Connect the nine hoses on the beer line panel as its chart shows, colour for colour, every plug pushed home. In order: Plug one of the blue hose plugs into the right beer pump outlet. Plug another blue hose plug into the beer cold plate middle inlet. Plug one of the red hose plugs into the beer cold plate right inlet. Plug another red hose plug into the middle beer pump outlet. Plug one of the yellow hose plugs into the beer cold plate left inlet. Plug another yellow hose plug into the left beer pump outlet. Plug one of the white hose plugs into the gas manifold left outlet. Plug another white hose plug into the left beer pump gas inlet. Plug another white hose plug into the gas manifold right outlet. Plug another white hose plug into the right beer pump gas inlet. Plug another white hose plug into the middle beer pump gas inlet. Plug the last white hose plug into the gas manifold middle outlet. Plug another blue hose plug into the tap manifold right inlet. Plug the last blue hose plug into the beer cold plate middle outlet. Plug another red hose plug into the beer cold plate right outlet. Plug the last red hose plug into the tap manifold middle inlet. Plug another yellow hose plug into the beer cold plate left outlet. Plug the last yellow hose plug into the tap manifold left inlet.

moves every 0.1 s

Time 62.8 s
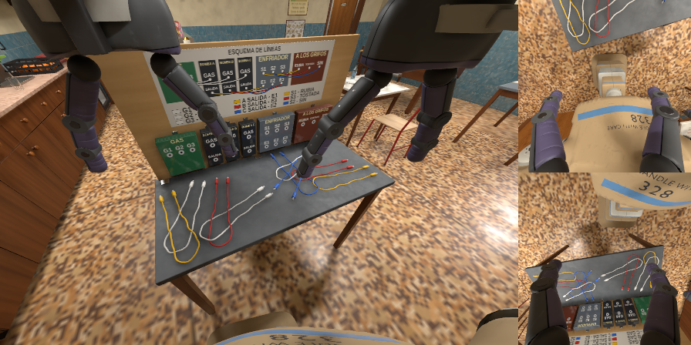C544 R530533292500600500402500480126t500426646i500574647e581473269 L472532293500600500598500520126t500575646i500426647e442475245 E489543

R499499498t500501500i500499500 L499499498t500499500i500501500
R499498498t500512500i500488500 Lt500488500i500512500
L499497499
R500497499t500510499i500490499e499498495 Lt500489500i500511500
Rt500507499i500490499 L500498498t500493500i500511500
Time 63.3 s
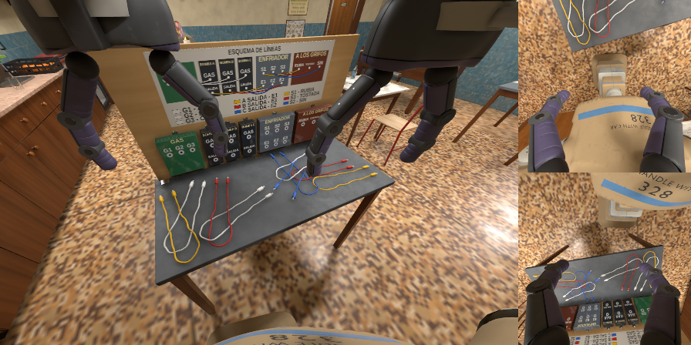C544 R530533292500600500402500480107t500438646i500561647e581473268 L472532293500600500598500520108t500562646i500438647e442475245 E489543

Rt500506500i500489500 Lt500494500i500511500
Rt500506500i500488500 Lt500495500i500511500
Rt500506500i500488500 Lt500495500i500511500
R499499498t500507500i500488500 Lt500493500i500511500
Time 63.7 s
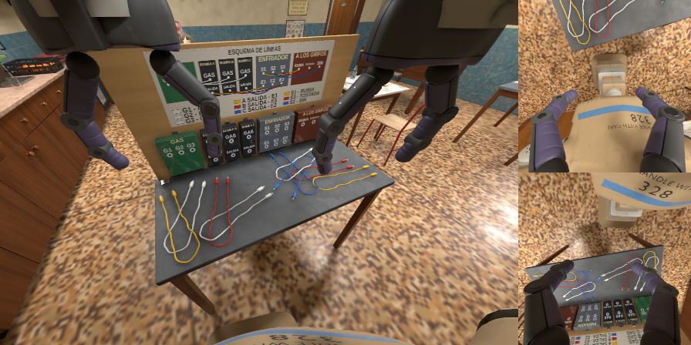C544 R531533292500600500402500480086t500446646i500548647e581473268 L472532293500600500598500520087t500555646i500451647e442475245 E489543

Rt500508500i500488500 L499499498t500492500i500511500
R499499498t500508500i500488500 L498499497t500492500i500512500
Rt500508500i500488500 Lt500492500i500512500
Rt500508500i500488500 Lt500492500i500512500
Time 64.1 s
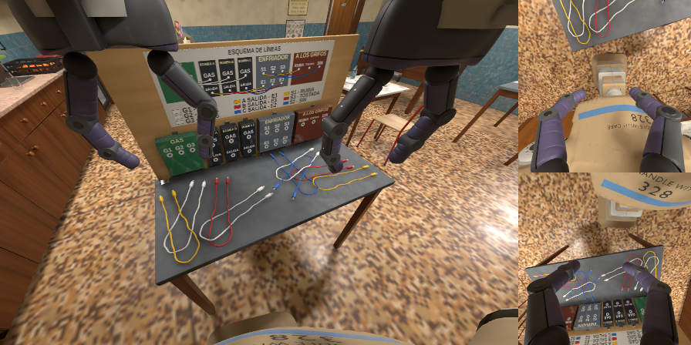C544 R530533292500600500402500480062t500455646i500534647e581473268 L472532292500600500598500520064t500545647i500465647e442475245 E489543

Rt500508500i500488500 Lt500492500i500512500
Rt500512500i500495500 Lt500489500i500506500
Rt500512500i500495500 Lt500488500i500506500
Rt500512500i500497500 Lt500487500i500504500 B504497504
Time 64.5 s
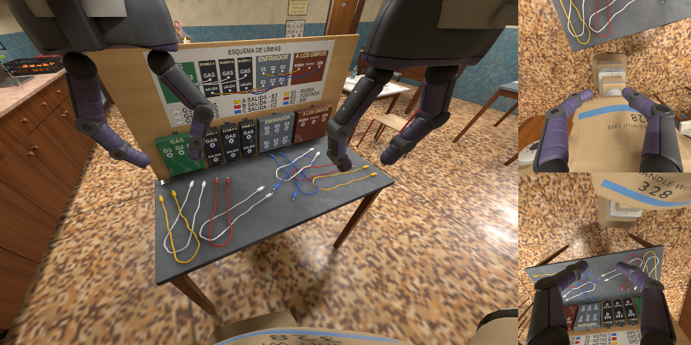C544 R530533292500600500402500480042t500466646i500525647e581473268 L472532292500600500598500520044t500535647i500475647e442475245 E489543

Rt500502500i500496499 Lt500497499i500505499 B510490511
Rt500510497i500481494 Lt500489497i500519494 B518482520
Rt500502499i500497499 L503499502t500496499i500505499 B527475528
Rt500512497i500486495 Lt500488497i500512495 B534469536
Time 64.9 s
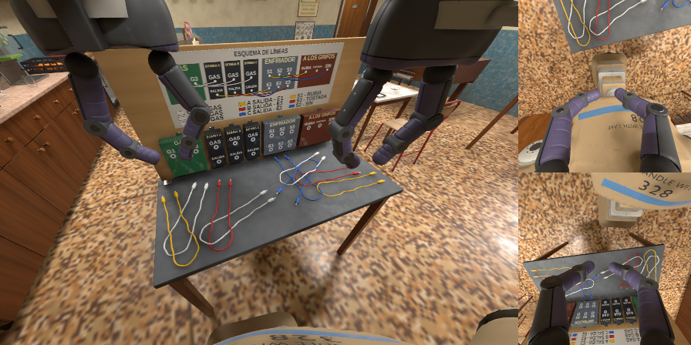C543 R531533292500600500402500480018t500478644i500512644e581473269 L472532293500600500598500520017t500522645i500488644e443475247 E489543

Rt500500502i500509503 Lt500501501i500491502 B539465541
B543461545
Lt500504502i500490503 B547458549
B547458549
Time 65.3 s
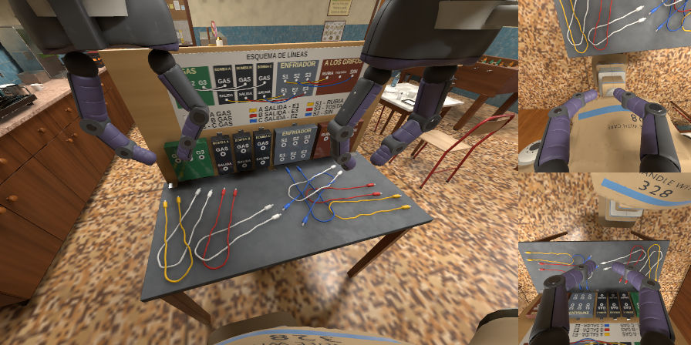C544 R530533292500600500402500480023t500479646i500519646e581473273 L472532293500600500598500520024t500522645i500481645e444475247 E489543

Li500498501 B547458549
B545460547
B542462544
B536468538
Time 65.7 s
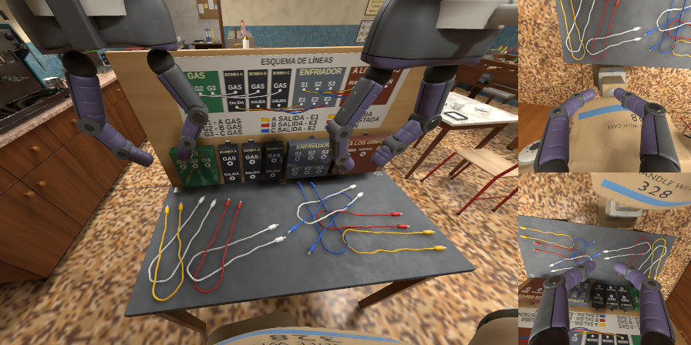C544 R530533292500600499402499480026t500478646i500521647e580473267 L472532292500600499598500520027t500522646i500478647e441474244 E489543

B531472532
B522480523
B514487515
hold
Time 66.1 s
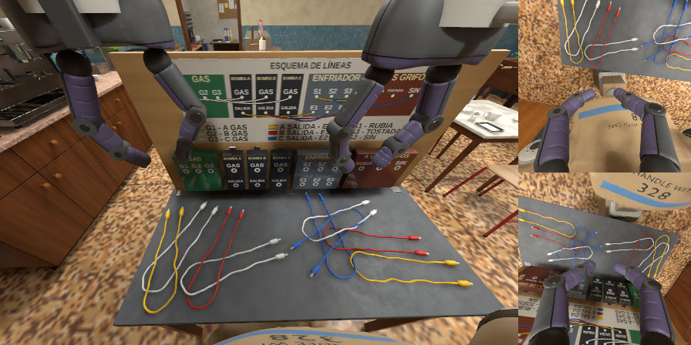C544 R530533291500600499402500480026t500478646i500521647e580473267 L471531292500600500598500520027t500522646i500478647e441474243 E489543

hold
hold
hold
hold
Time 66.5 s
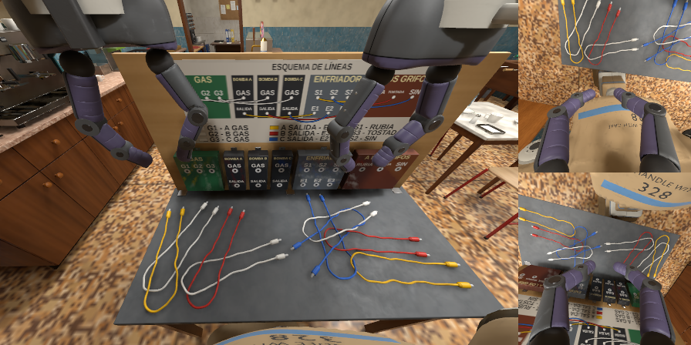C544 R530533291500600500402500480026t500478646i500521647e581473268 L472531292500600500598500520027t500522646i500478647e442474245 E489543

hold
hold
hold
R499499498 L499500498
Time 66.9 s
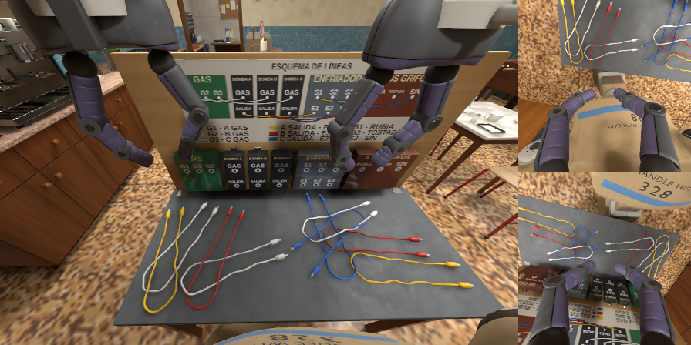C544 R530533292500600500402500480026t500478646i500521647e581473268 L472532292500600500598500520027t500522646i500478647e442474245 E489543

R499504499e499506504 L499504499e497503496
R499513499e499515504 L499512499e494509491
R499520499e500521504 L499520498e491515490
R499524498e502523505 L499524498e490517493
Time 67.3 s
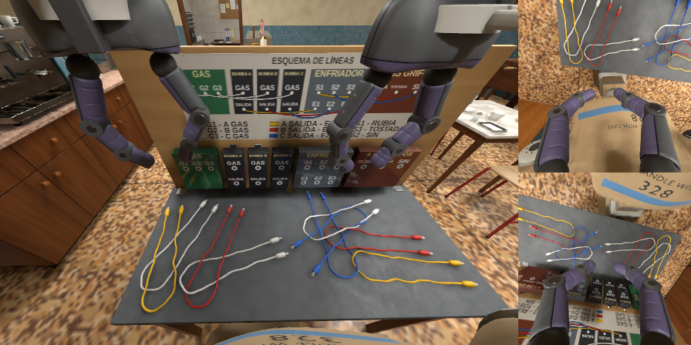C544 R530533292500600500402500480026t500478646i500521647e581474269 L472532292499600499598501520027t500522646i500478647e440473242 E489543

R499525498e502524506 L499525498e490518495
R499521498e500522502 L499520498e494519494
R500514498e496519495 L499514498e501520493
Re496510494
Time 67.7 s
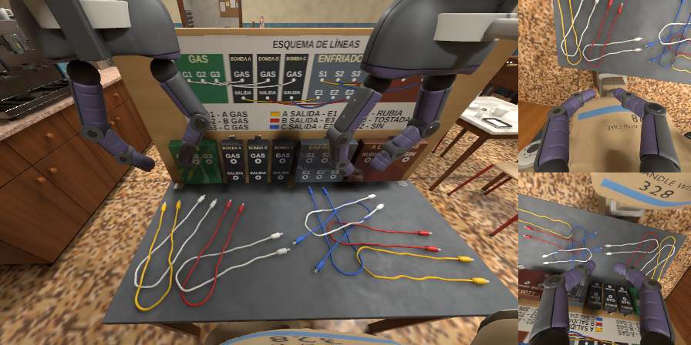C544 R531534291500600500402500480026t500478646i500521647e581474269 L472532292500600499598501520027t500522646i500478647e438472238 E489543

hold
hold
hold
hold
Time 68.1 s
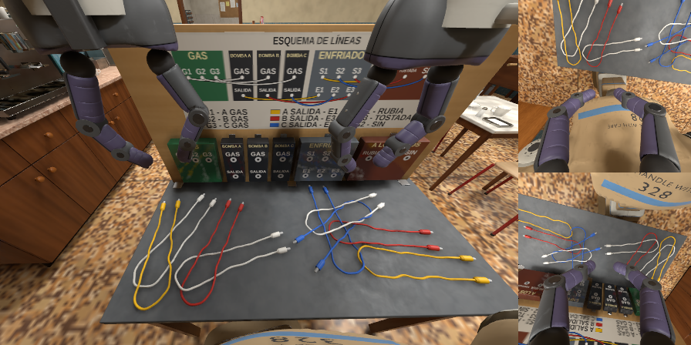C544 R531533291500600500402500480026t500478646i500521647e581473268 L472532292500600500598500520027t500522646i500478647e438472238 E489543

E503503
E517517
E537536
E549547
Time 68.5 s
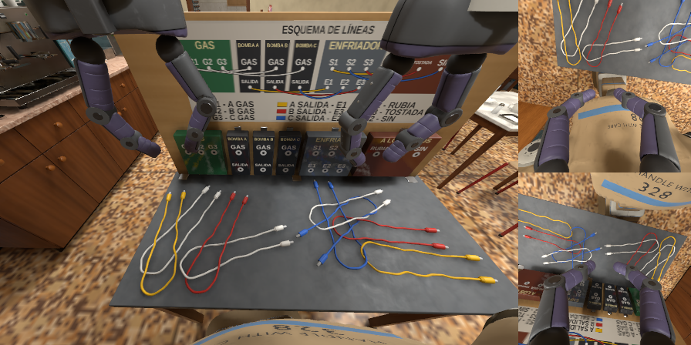C547 R534532290500600500401500486026t500478646i500521647e583472264 L476531294500600500599500514027t500522646i500478647e439471242 E492546

E540539
hold
hold
hold
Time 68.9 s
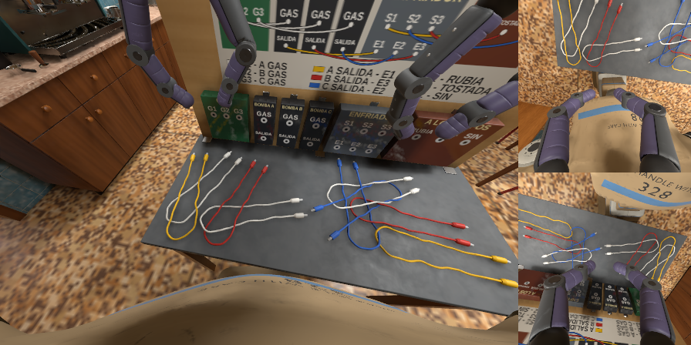C555 R542529286500600500400500499026t500478646i500521647e586470254 L484528298500600500600500501027t500522646i500478647e441468252 E500554

hold
hold
hold
R503505505501501500500e505502502 L494503500500494500500
R507513513503501500500e511504503 L487508501499487500500
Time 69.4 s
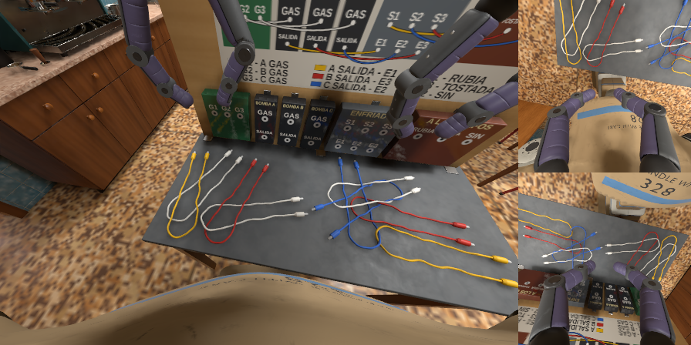C555 R543531288500600501400500500026t500478646i500521647e587470254 L483529298500600499600500506027t500522646i500478647e440468253 E500554

R513521522505501500500e516507507 L480513503498479500500
R516525527506502500500e518510512 L475516504498473500500
R519529531507503500500 L471519505498469499500
R519530532508503500500 L470520505498468499500
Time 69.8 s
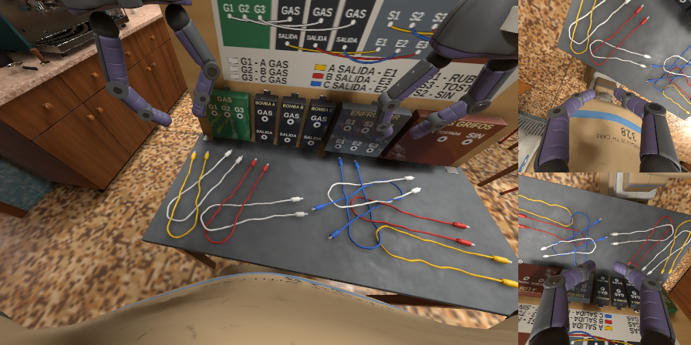C555 R550543300500600509400500504026t500478646i500521647e594474259 L472537301502600496589500545027t500522646i500478647e429470260 E500554

R519531532508503499500 L469520504498467499500
R520531532508503499500 L470519504499467499500
R520530532508503499500 L470519504499468499500
R520531532509502499500 L470520504499467499500
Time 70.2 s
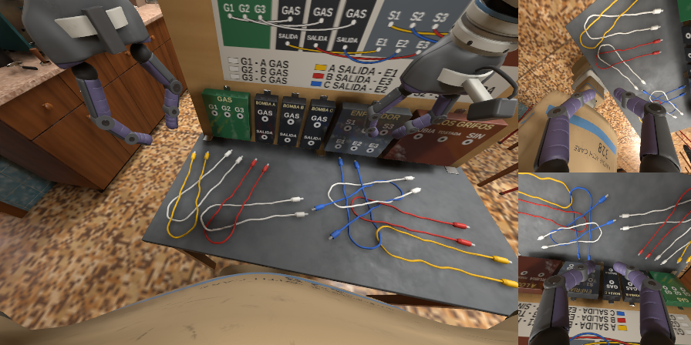C555 R558555313501598518400500507026t500478646i500521647e601481267 L461545303506600496563500578027t500522646i500478647e413475267 E500554

R520531533509502499500e510516517 L470520504499467499500
R520531533508503499500e509516516 L471520504499468499500
R521532533508503499500e508518518 L470520504499467498500
R521532533508503499500e509522519 L470520504499467498500
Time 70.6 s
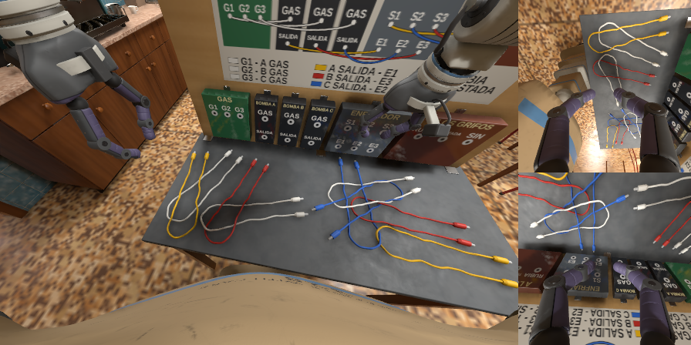C555 R567571329503596529401500511026t500478646i500521647e605488274 L447555305511599498513500599027t500522646i500478647e398482269 E500554

R520532532508503499500e511528522 L470520504500467498500
R520534532508502499500e510531522 L470520504500467498500
R519536531508502499500e509532521 L471520504501467498500
R517538529507502498500e508536521 L471520503501467499500
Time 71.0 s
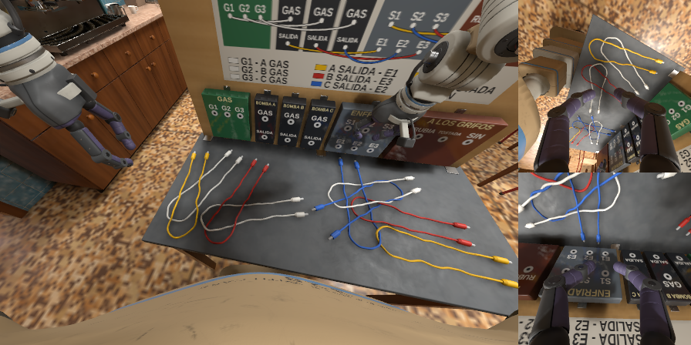C555 R575586343505593538401500515026t500478646i500521647e609500283 L435564308513599505465500594027t500522646i500478647e385491268 E500554

R515539526506502499500e507539520 L471519503501468499500
R514542524505502499500e506542519 L471519504501468498500
R511543522505501499500 L472519504502468499500
R509545521504501499500 L471520504502467499500e484516493
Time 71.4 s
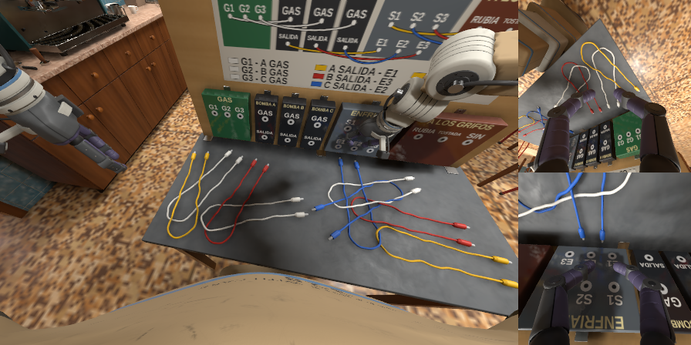C555 R580604354507590542401500517026t500478646i500521647e611516290 L422573310512599512425500567027t500522646i500478647e376499264 E500554

R508546518 L472520503502467499500e486515493
R506547516502500500500e495536512 L473519503502468499500e488515495
R504541512502500500500e497537509 L476516503502473500500
R503534509 L481513503502477500500
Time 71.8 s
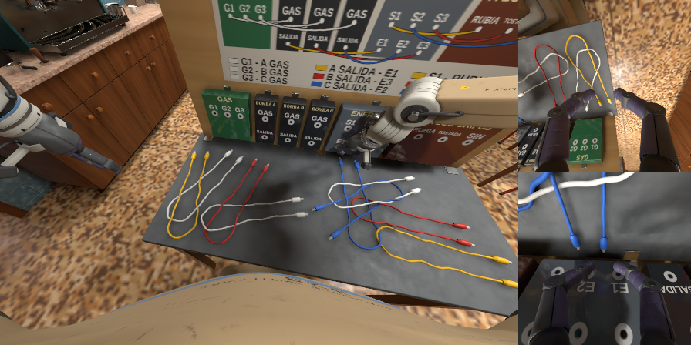C555 R582621360508590544402500518026t500478646i500521647e609530295 L412580312507598518405501533027t500522646i500478647e370506261 E500554

R501522505 L488508501501484501500
R501512502 L493504500501491501500
R501505501 L497501499
L499499499500499500500
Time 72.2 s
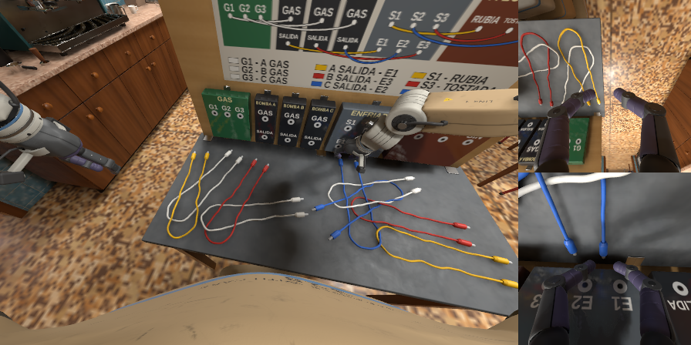C555 R583628362508589544402500518026t500478646i500521647e608535297 L408583313504598520401500517027t500522646i500478647e369508261 E500554

hold
hold
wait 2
R501498498 L502498499
hold
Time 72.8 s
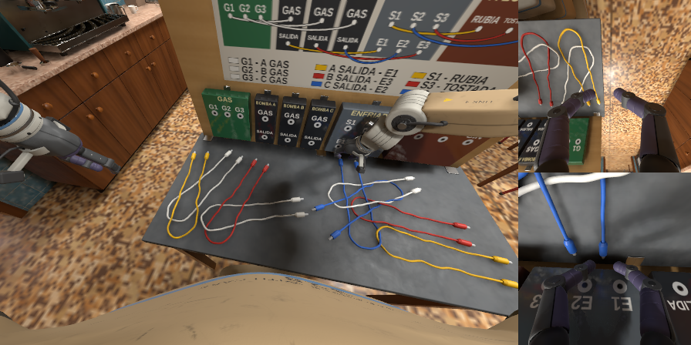C555 R583628362508589544402500518026t500478646i500521647e608535297 L408583313504598520401500517027t500522646i500478647e369508261 E500554

R501498498
hold
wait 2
R500500499
R501502500
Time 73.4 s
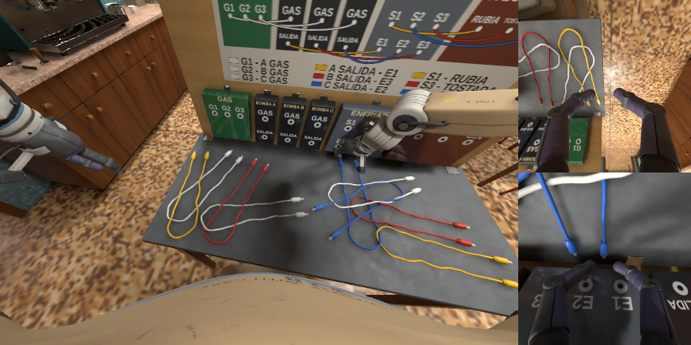C555 R583628362508589544402500518026t500478646i500521647e608535296 L409583313504598520401500517027t500522646i500478647e369508261 E500554

R501504500
R501504500500499500500
R501504500
R501504500
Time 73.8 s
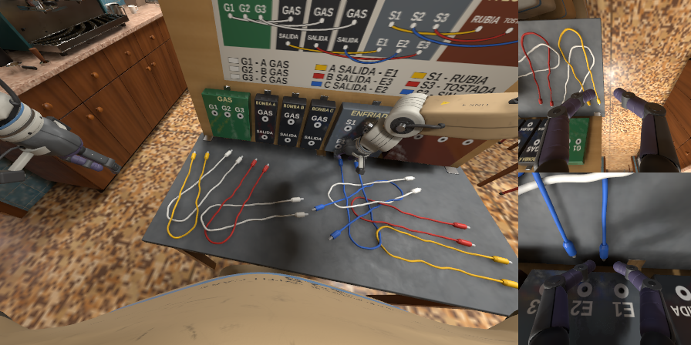C555 R583631362508589544401500517026t500478646i500521647e608537297 L409583313504598520401500517027t500522646i500478647e369508261 E500554

R501505500
R501505500
R501504500
R501503500
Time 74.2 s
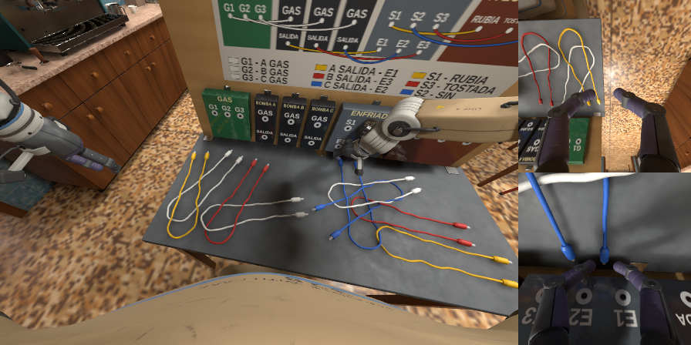C555 R583633363508589544401500517026t500478646i500521647e608538297 L409583313504598520401500517027t500522646i500478647e369508261 E500554

R500504500501499500500
R500505500
R501505500
R501504500
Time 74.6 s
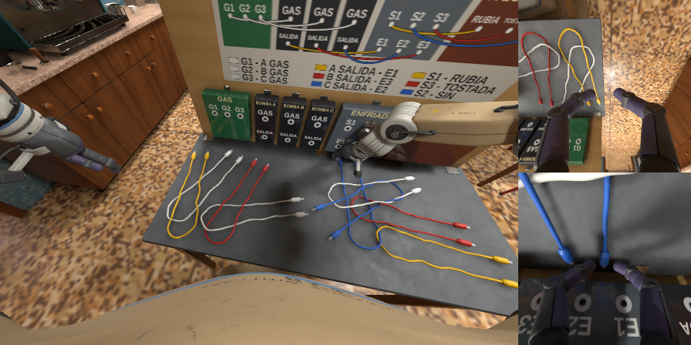C555 R584636363507589545401500516026t500478646i500521647e607540297 L409583313504598520401500517027t500522646i500478647e369508261 E500554

R501504500
R500504499
R500505499
R501504500
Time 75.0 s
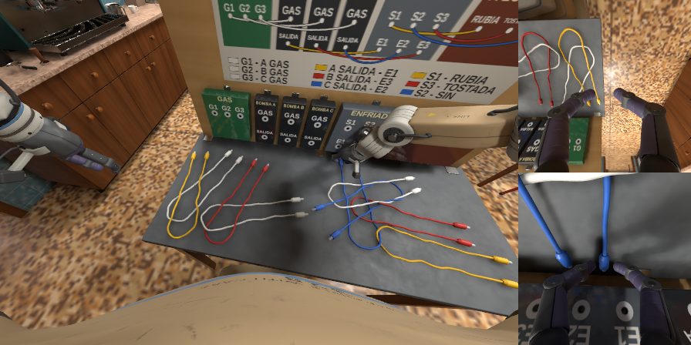C555 R584638364507589545401500516026t500478646i500521647e607542298 L409583313504598520401500517027t500522646i500478647e369508261 E500554

R501504500
R500504500
R500504499
R501504499
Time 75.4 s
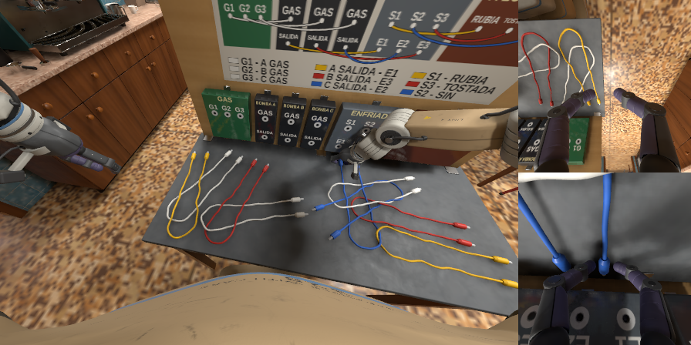C555 R584640364507589545401500516026t500478646i500521647e606543298 L409583313504598520401500517027t500522646i500478647e369508261 E500554

R500498499
hold
hold
R501499498
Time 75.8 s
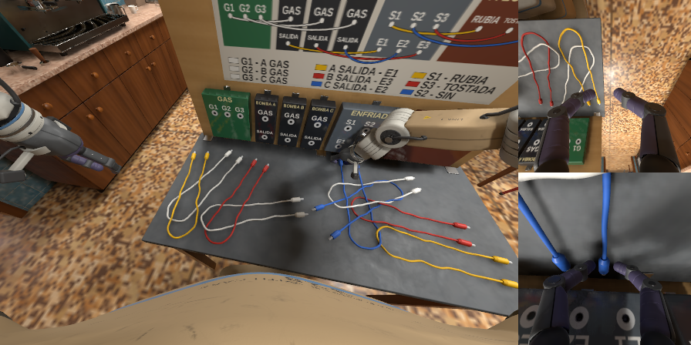C555 R584640364507589545401500516027t500478646i500521647e606543298 L409583313504598520401500517027t500522646i500478647e369508261 E500554

hold
hold
R500499498t500506500i500495500
R500500498
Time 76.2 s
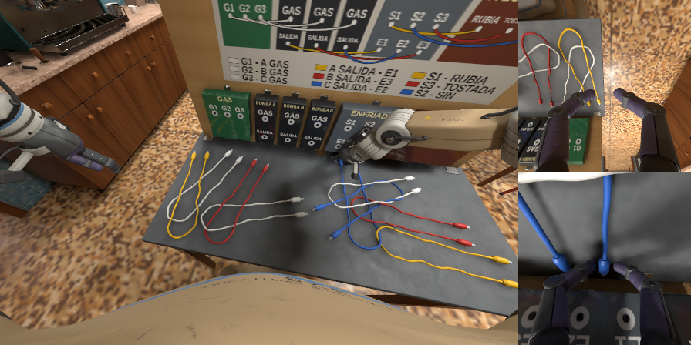C555 R584640364507589545401500516025t500479646i500521647e606543298 L409583313504598520401500517027t500522646i500478647e369508261 E500554

R500501498t500506500i500495500
Rt500506500i500495500
Rt500506500i500495500
Rt500506500i500495500
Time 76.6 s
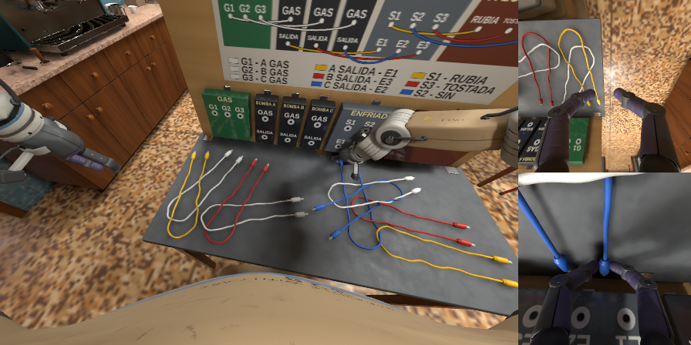C555 R584640364508589545401500516014t500485647i500516647e606543298 L409583313504598520401500517027t500522646i500478647e369508261 E500554

Rt500507497i500490496
Rt500518491i500474487
R500502499t500528484i500461475
Rt500530482i500460472
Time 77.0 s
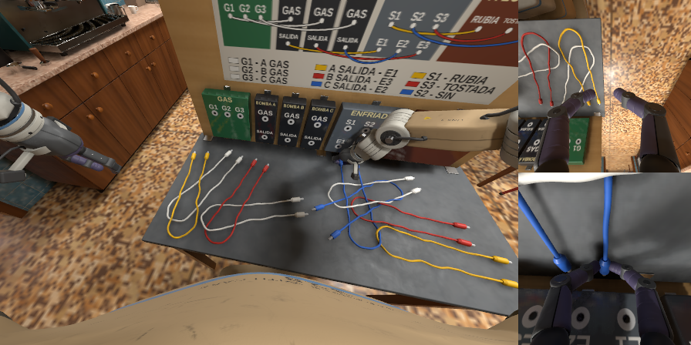C555 R584640364508589545401500516010t500487646i500514646e606543298 L409583313504598520401500517027t500522646i500478647e369508261 E500554

Ri500459472
Ri500459473
R499500497
R498494493
R498486489
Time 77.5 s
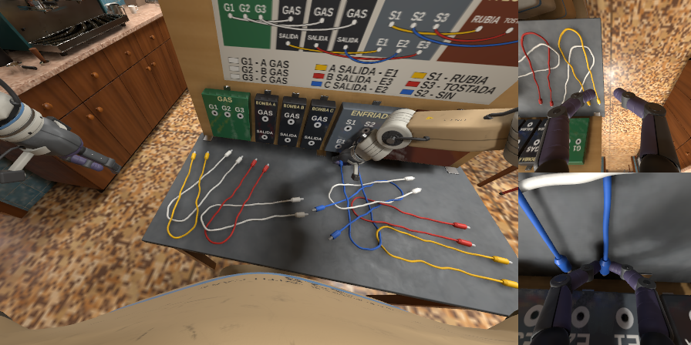C555 R583640363507589545401500516009t500487645i500513646e607543297 L409583313504598520401500517027t500522646i500478647e369508261 E500554

R498473489t500526485i500462476
R496464489t500521490i500469483
R484465488t500515493i500477489
R470470487499501500500t500518492i500473487e485481509
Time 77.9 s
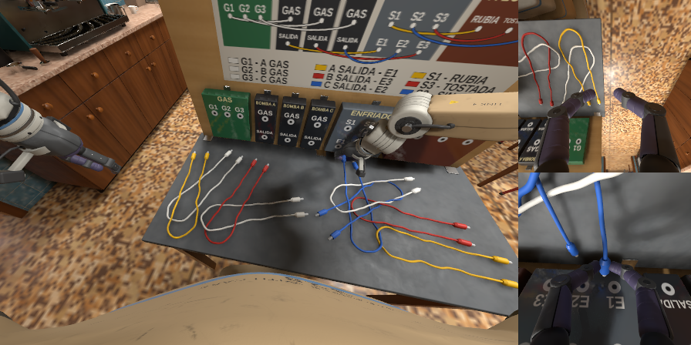C555 R579626358507589546401500516010t500487646i500513646e610536295 L409583313504598520401500517027t500522646i500478647e369508261 E500554

R459478485t500521489i500469483e474484515
R453486484499502500500t500524487i500466480
R452490485499502500500t500523488i500467481
R455490490t500520490i500471484
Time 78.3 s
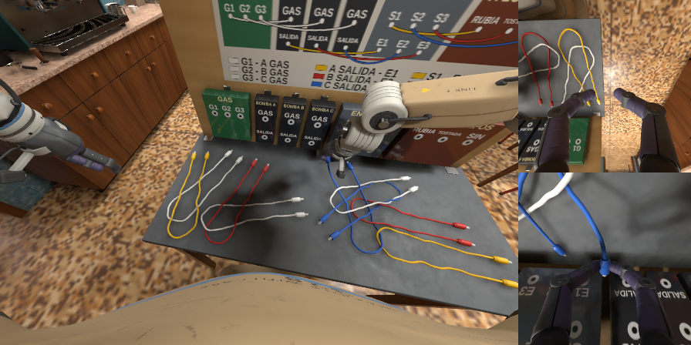C555 R562621352508589545402500518010t500487646i500513646e599531301 L409583313504598520401500517027t500522646i500478647e369508261 E500554

R461493505499501500500t500517492i500475487
R470498520499502500500t500514494i500479491
R484504527
R496508525t500516493i500477489
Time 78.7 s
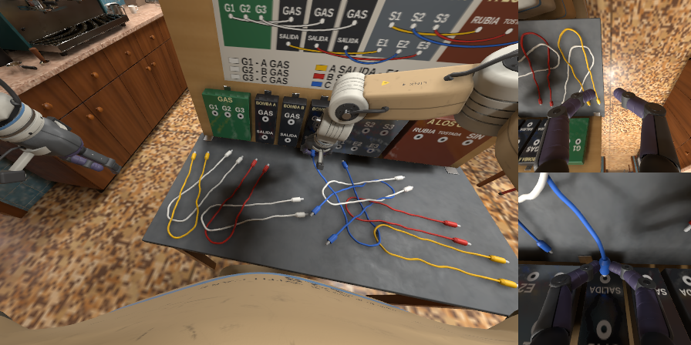C555 R549621360509590543402501520010t500486646i500513646e585532306 L409583313504598520401500517027t500522646i500478647e369508261 E500554

R502507518500500501500t500519491i500473486
R503504509t500522489i500469483
R502501504t500521490i500471484
R501500501t500515493i500479490
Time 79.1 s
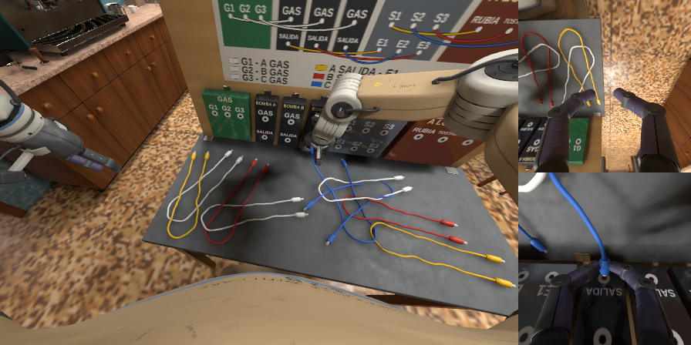C555 R549623364509590543402500520010t500487646i500513646e582535306 L409583313504598520401500517027t500522646i500478647e369508261 E500554

Rt500514494i500480491
hold
R501499499
hold
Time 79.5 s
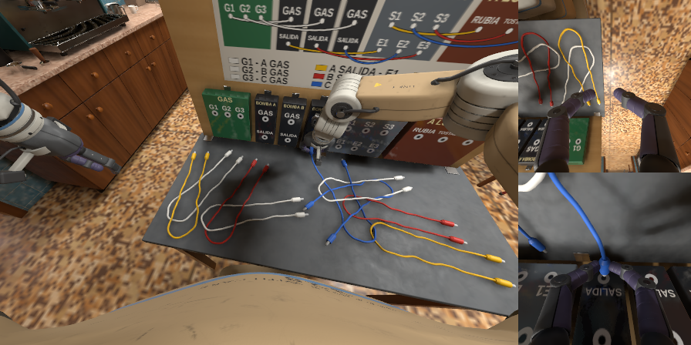C555 R549623365509590543402500520010t500486646i500513646e582535306 L409583313504598520401500517027t500522646i500478647e369508261 E500554

hold
R503498504498500500500
R504497509496500501500
R504498509
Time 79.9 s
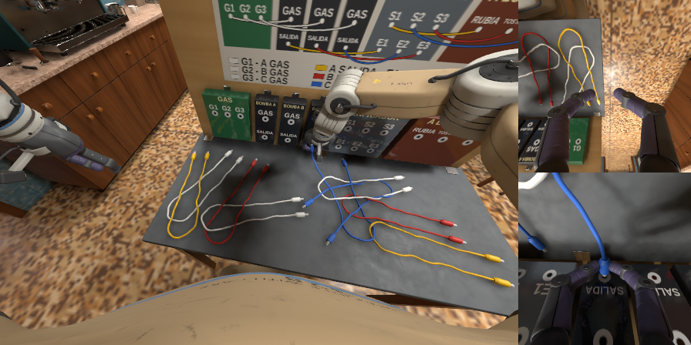C555 R550623367508591540402500520010t500486646i500513646e581535307 L409583313504598520401500517027t500522646i500478647e369508261 E500554

R502500506t500518492i500475488
R502500503t500515494i500480491
R502499502
R502499501
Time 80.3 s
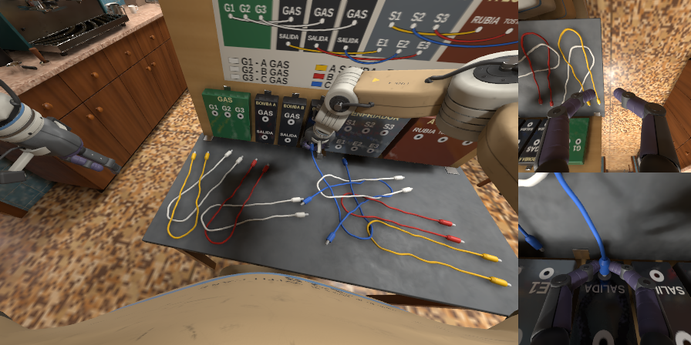C555 R550623369508591540402500520010t500486646i500513646e580536307 L409583313504598520401500517027t500522646i500478647e369508261 E500554

R501499501t500515493
hold
Rt500517492i500478489
Rt500520490i500474486
Rt500522488i500470483
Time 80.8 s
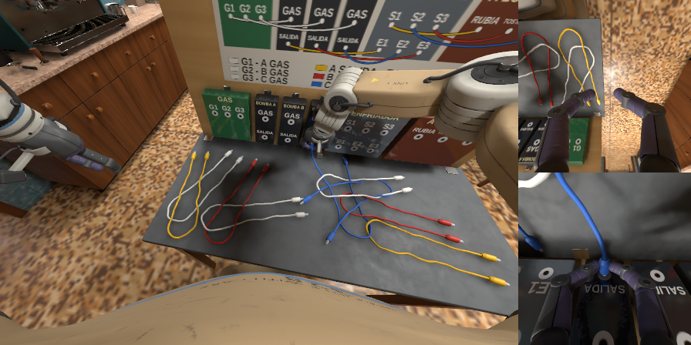C555 R550623370508591540402500520010t500486646i500513646e580536307 L409583313504598520401500517027t500522646i500478647e369508261 E500554

Rt500526485i500464478
R501498501t500529484i500461475
R502498504t500529483i500460473
R502498505
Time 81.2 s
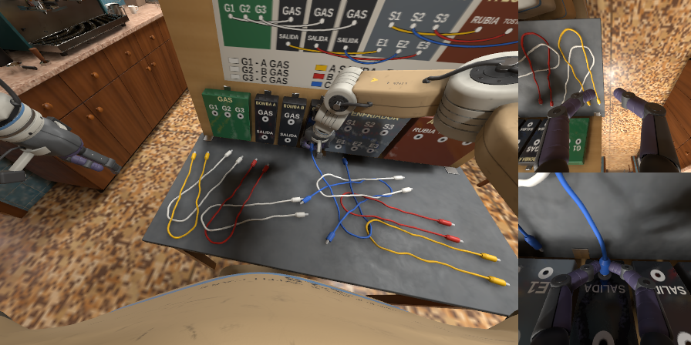C555 R551623370508592539402500520009t500487646i500513646e579536307 L409583313504598520401500517027t500522646i500478647e369508261 E500554

R502498506
R502498507
R503497507
R503497508
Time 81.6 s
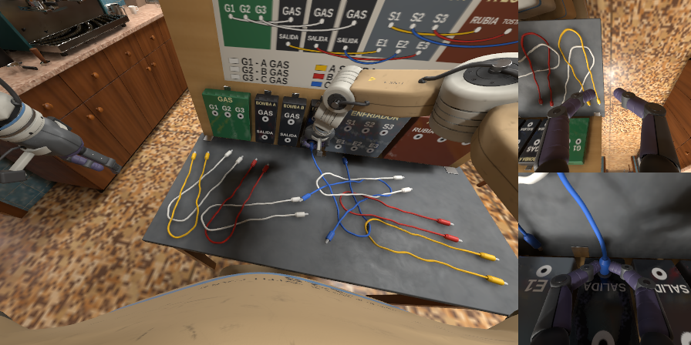C555 R551623372508592539402500520009t500487646i500513646e578537308 L409583313504598520401500517027t500522646i500478647e369508262 E500554

R503498510
R503498512
R503498511
R503497507
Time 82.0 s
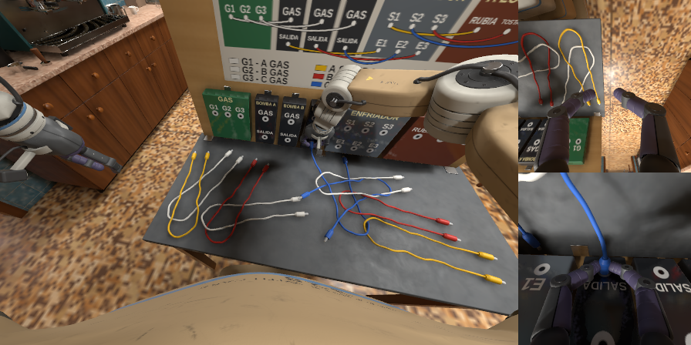C555 R551623374508592538402500519009t500487646i500513646e576537308 L409583314504598520401500517027t500522646i500478647e370508263 E500554

R503497506
R502497506502501500500
hold
hold
